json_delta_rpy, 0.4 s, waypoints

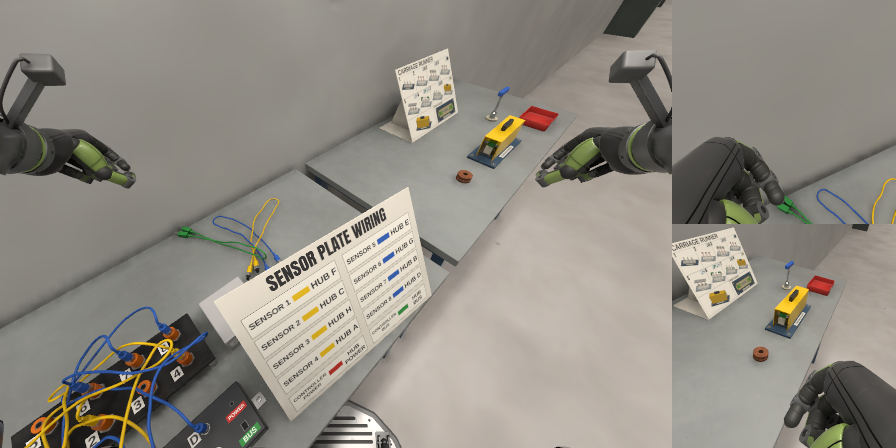R 468 -356 342, 30 36 -88, 77 -64 0, 11, tips 18 29 107, 17 66 108, 7 44 74, -10 40 66, -21 39 59. L 469 360 338, 30 -35 -89, -76 -64 0, 10, tips 17 -29 107, 18 -64 108, 6 -43 74, -10 -40 66, -22 -39 60. Base. Head 0 48. Camera 101 0 620, 67 0 -75, 0 -100 0

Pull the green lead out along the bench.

{"right": {"position": {"x": -0.7, "y": 0.1, "z": 0.2}, "grip": 0.12, "thumb": {"thumb_x": 0.0, "thumb_y": -0.1, "thumb_z": 0.0}, "index": {"index_x": 0.5, "index_y": 0.4, "index_z": -0.3}, "middle": {"middle_x": 0.0, "middle_y": 0.1, "middle_z": 0.2}, "ring": {"ring_x": 0.0, "ring_y": 0.0, "ring_z": -0.5}, "little": {"little_x": 0.2, "little_y": -0.1, "little_z": 0.0}}, "left": {"position": {"x": 44.7, "y": 3.8, "z": -99.5}, "rotation": {"roll": 15.5, "pitch": 6.6, "yaw": -19.1}, "thumb": {"thumb_x": 0.0, "thumb_y": 0.4, "thumb_z": 0.1}, "index": {"index_x": -0.1, "index_y": 0.8, "index_z": -0.5}, "middle": {"middle_x": -0.1, "middle_y": -0.2, "middle_z": -0.4}, "ring": {"ring_x": -0.1, "ring_y": -0.1, "ring_z": -0.5}, "little": {"little_x": 0.3, "little_y": 0.0, "little_z": 0.1}}, "head": {"pan": -0.1, "tilt": -0.1}}
